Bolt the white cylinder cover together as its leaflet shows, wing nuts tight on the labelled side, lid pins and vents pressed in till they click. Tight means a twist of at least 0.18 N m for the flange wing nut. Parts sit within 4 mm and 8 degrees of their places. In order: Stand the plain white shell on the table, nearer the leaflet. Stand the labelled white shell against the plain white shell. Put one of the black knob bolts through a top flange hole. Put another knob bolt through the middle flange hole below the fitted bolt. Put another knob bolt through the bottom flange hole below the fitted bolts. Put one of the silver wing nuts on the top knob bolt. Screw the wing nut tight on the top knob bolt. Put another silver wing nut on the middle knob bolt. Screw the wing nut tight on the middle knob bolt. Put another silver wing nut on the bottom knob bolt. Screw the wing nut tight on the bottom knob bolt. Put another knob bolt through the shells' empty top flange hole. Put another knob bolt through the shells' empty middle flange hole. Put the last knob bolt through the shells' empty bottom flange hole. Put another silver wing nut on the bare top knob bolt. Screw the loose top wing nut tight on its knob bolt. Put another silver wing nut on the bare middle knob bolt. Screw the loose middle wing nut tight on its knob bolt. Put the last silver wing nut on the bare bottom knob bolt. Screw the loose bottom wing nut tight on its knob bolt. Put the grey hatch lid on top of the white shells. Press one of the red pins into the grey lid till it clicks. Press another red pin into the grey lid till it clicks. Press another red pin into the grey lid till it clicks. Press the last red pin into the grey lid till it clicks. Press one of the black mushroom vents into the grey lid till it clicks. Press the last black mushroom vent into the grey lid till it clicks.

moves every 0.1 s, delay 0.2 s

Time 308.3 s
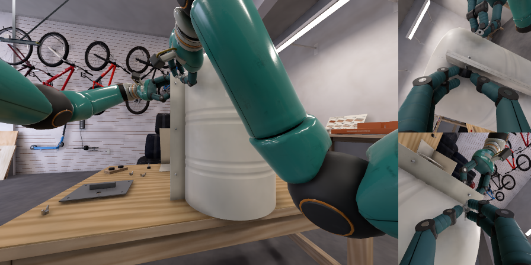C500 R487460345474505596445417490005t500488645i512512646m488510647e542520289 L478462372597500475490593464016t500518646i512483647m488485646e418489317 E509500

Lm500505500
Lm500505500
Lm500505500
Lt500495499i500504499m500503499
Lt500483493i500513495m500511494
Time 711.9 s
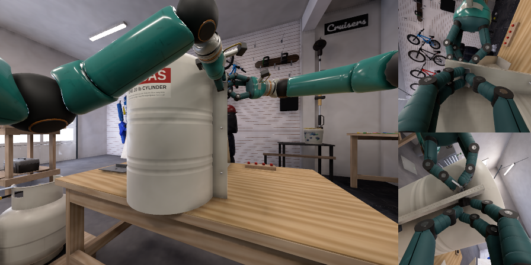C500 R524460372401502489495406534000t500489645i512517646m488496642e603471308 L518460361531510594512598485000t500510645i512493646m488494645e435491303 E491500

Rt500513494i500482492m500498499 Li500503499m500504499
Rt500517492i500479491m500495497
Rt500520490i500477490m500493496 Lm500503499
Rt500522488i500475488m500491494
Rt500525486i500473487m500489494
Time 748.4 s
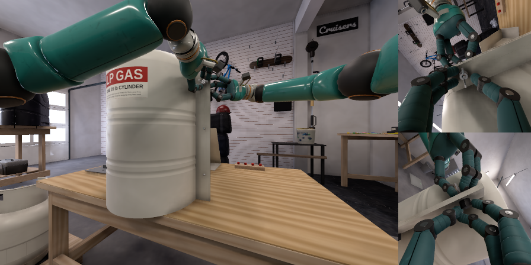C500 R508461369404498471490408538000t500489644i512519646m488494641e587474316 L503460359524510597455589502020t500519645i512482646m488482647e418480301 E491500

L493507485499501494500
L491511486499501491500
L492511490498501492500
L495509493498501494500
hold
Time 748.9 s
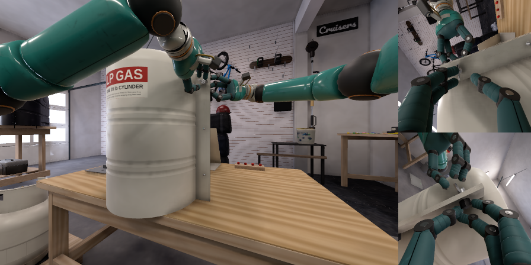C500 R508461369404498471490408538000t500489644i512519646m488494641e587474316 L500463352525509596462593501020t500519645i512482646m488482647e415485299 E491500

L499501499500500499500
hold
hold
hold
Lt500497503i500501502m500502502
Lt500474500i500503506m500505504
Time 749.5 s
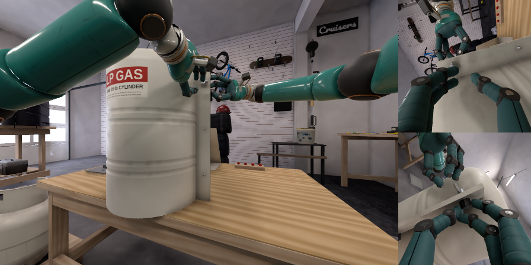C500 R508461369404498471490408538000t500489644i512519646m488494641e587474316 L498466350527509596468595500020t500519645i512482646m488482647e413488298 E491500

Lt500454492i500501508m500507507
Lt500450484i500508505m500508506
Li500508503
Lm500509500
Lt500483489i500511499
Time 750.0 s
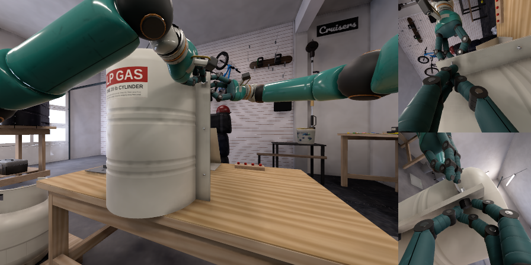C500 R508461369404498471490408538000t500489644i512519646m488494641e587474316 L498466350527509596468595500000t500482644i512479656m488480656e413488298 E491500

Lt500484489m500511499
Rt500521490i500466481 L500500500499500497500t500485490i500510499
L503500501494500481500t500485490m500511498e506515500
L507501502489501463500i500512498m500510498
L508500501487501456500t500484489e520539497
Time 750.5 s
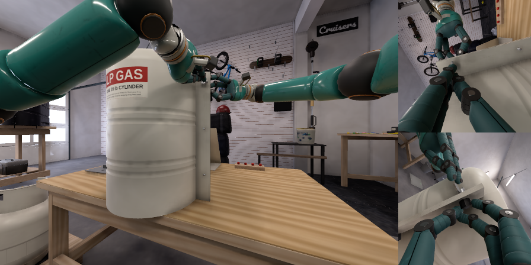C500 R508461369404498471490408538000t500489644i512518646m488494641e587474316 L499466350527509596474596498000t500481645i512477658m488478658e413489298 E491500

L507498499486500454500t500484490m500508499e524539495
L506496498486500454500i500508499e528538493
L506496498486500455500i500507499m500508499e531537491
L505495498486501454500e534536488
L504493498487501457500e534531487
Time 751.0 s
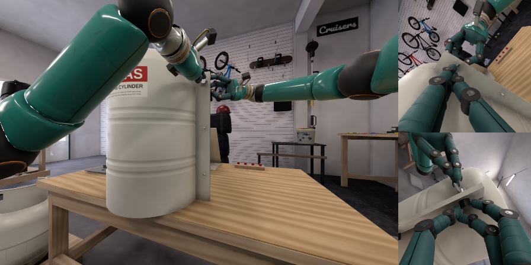C500 R508461369404498471490408538001t500488645i512518646m488493641e587474316 L503465350535507593553580474000t500480644i512477658m488478657e425508296 E491500

L502496499492500474500t500485490i500508499
hold
Li500509499
hold
Li500509499
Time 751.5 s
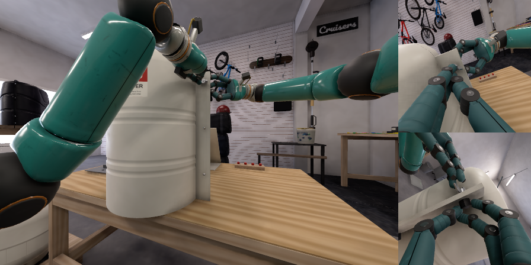C500 R508461369404498471490408538001t500488645i512518646m488493641e587474316 L505463350538504593584540464000t500479644i512477658m488477657e438520291 E491500

L503499502500500500500
L505500506501500503500
L504503508506500519500
L500505508511499537500e471472513
L496505506514499545500e465464514
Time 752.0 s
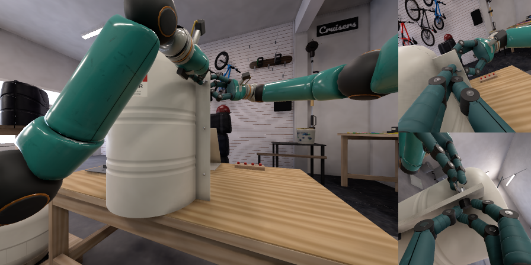C500 R508461369404498471490408538001t500488645i512518646m488493641e587474316 L506463351538504593582545465000t500479644i512476658m488477657e439520292 E491500

L493505504514500546500e466463510
L492504503514500546500e469462508
L492503503514500546500e473460506
L492501504514500546500e477460504
L492499504514500546500e480459502
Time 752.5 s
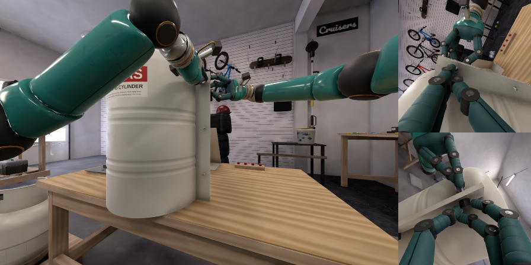C500 R507461369404498471490408538001t500488645i512518646m488493640e587474316 L503466354531508595517598486000t500479644i512476658m488478657e422501298 E491500

L492498503514499545500e484460500
L493497503514499546500e487460499
L494495503514500546500e491462498
L495495502513500546500e493464497
L496493502514499546500e496463496
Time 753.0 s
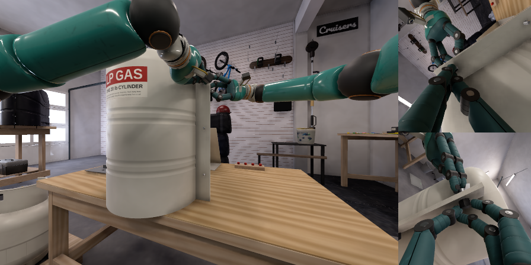C500 R508461369404498471491408538001t500488645i512517645m488493640e587474316 L498464356524506597435575511000t500479644i512476658m488478657e412480298 E491500

Ri500468483 L498493501514499545500e499463495
Re500499500 L500493501514500546500e500464494
L502493500513500543500e502468494
L502497500508500527500
hold
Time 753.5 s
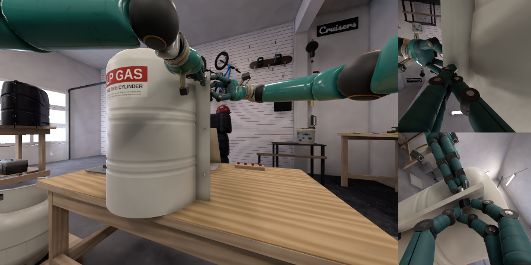C500 R508461369404498471490408538001t500487645i512517645m488493640e587474316 L496460356521499598402494521000t500479644i512476658m488478657e409460296 E491500

hold
hold
Rt500523488 L503499500503500511500
L503496499506500520500
L503497499504500515500
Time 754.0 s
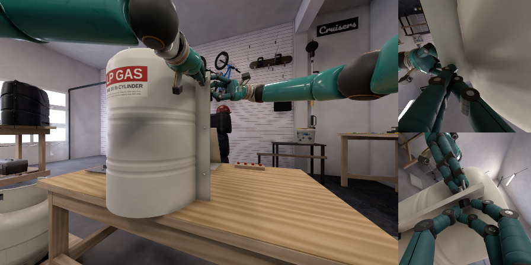C500 R507461369404498471490408538001t500487645i512517645m488493640e587474316 L496459356521497598405475520000t500479644i512476658m488478657e409455295 E491500

hold
hold
L499504497493500479500
L496508494487501459500e494527505
Re501500499 L496509493485501453500e495531505
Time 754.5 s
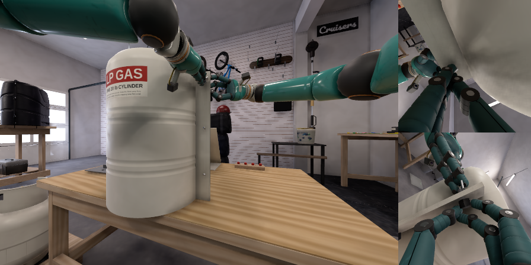C500 R507461369404498471490408538000t500487645i512517645m488493640e587474316 L496458356521496598409462518000t500479644i512476658m488478657e409451294 E491500

L497508493485500452500e497532505
L501509495485500452500
L504508497485500452500
L506507498485500452500e508539505
L506505498485500452500e509538503
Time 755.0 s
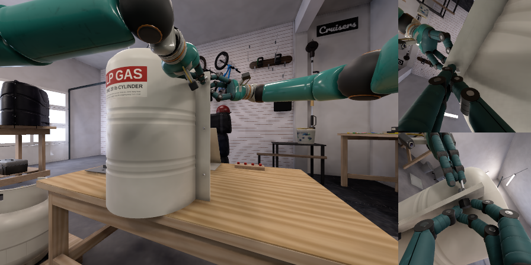C500 R507461369404498471490408538000t500488645i512517645m488493640e587474316 L496463353522505597416552516000t500479644i512476658m488477657e408468296 E491500

L507504498485501452500e512540502
L508503498485501453500e516542500
L509501497486500453500e520542499
L509499496486500453500e523542497
L508498496485500452500e527543495
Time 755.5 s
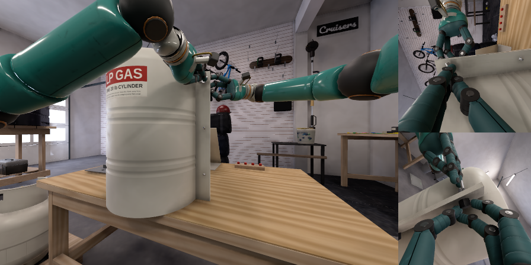C500 R507461369404498471490408538000t500487645i512517645m488493640e587474316 L500466352529510595491599493000t500479644i512476658m488477657e414491298 E491500

L507495497486500452500e530540492
L507494497486501452500e533539489
L506493497486501453500e537536487
L504493498485500453500e540533485
L503492498485500453500e542529483
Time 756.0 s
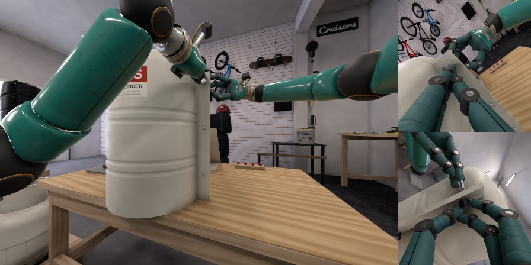C500 R507461369404498471490408538000t500488645i512517645m488493640e587474316 L505464350537506593572561468000t500479644i512476658m488477657e430513295 E491500

L501491498486500452500e544526480
L499491499487500455500e543521480
L499495500492500473500
hold
L500500500500500499500
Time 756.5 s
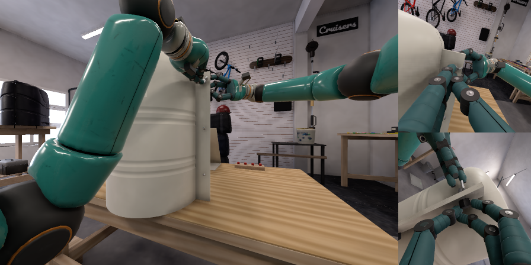C500 R507461369404498471490408538000t500488645i512517645m488493640e587474316 L506459349538498592590477462000t500479644i512476658m488477657e453528285 E491500

hold
hold
L501500503
L502501506501500503500
L503503508506500520500
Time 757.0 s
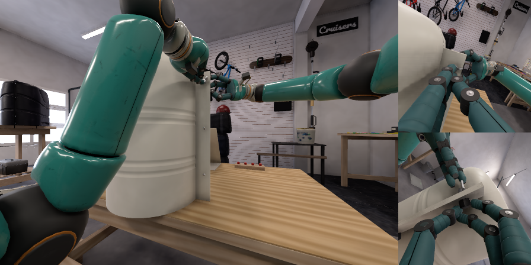C500 R507461369404498471490408538000t500488645i512517645m488493640e587474316 L506459349538498592589474462000t500479644i512476658m488477657e455529284 E491500

Rt500524488i500469484 L504506507512500539500e463481519
L501508505515499547500e455474521
L499509502515499548500e456471519
L497508501515500548500e459468516
L495506502515500548500e462465514
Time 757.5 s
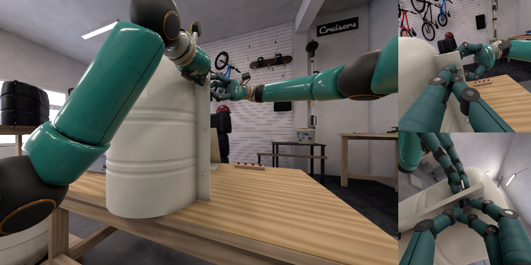C500 R507461369404498471490408538000t500488645i512518645m488493640e587474316 L507463353537503593587534464000t500479644i512476658m488478657e442522291 E491500

L494505502514500547500e466462511
L494504503514500548500e469460509
L493503503514500548500e472460506
L492502503515500548500e476458504
L492500503515500548500e479458502
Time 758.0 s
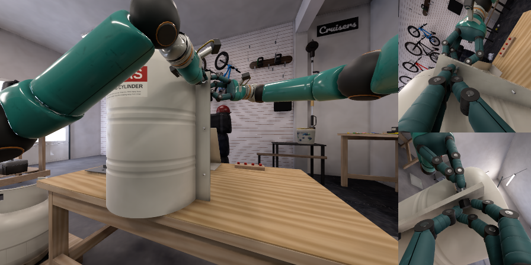C500 R507461369404498471490408538000t500488645i512518645m488493640e587474316 L503465354532508595522596484000t500479644i512476658m488478657e422502298 E491500

L492498503514500547500e483458500
L493497503514499547500e487459499
L493496503515499548500e489460497
L494494502514499548500e491460496
L495493502514499547500e494461495
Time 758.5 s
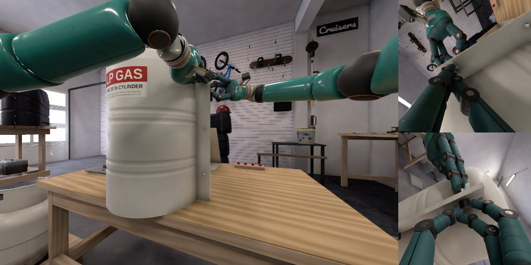C500 R507461369404498471490408538000t500488645i512518646m488493640e587474316 L498464356524506597437577511000t500479643i512475658m488477657e411479298 E491500

L497493501515499548500
L499491500515500548500
L501491499515500548500
L502492498514499545500e503468493
L502495499508500528500e502477494
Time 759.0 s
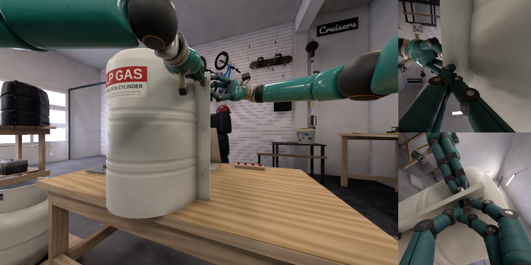C500 R507461369404498471490408538000t500488645i512518645m488493640e587474316 L496460356521499598403492521000t500479643i512475658m488478657e409459295 E491500

hold
L501500499500500501500
hold
hold
L499503497494500480500
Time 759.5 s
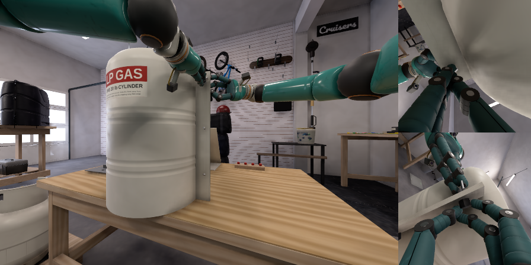C500 R507461369404498471490408538000t500488645i512518646m488493640e587474316 L496458356522496598411458518000t500479643i512476658m488478657e409450293 E491500

L496507495487500459500e494528506
Re500500500 L496509494485500453500e495532506
L497509493485500452500e496533505
L501509495485500452500e500536506
L503507498486500453500e505539506
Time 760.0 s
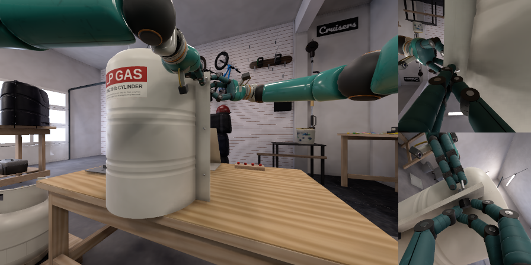C500 R507461369404498471490408538000t500488645i512518646m488493640e587474316 L495462354521502598404517520000t500479643i512476658m488477657e408460295 E491500

L505507499485500453500e506539505
L506505499485500452500e508539503
L508504498486500452500e512540502
L509503497485501452500e515542501
L509501497485501452500e518543499
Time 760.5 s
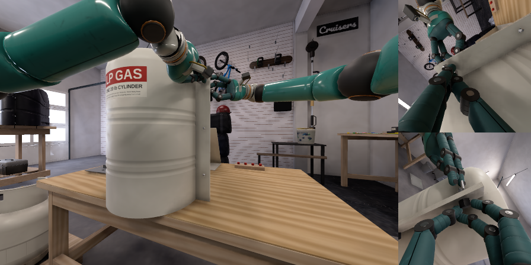C500 R507461369404498471490408538000t500488645i512517646m488493640e587474316 L498466352525509596456590503000t500479643i512476658m488477657e411480298 E491500

L508499497485500452500e522542497
L508497496486500452500e526542495
L508497497486500453500e529541493
L507495497486501453500e533540490
L506493497486501452500e536537488
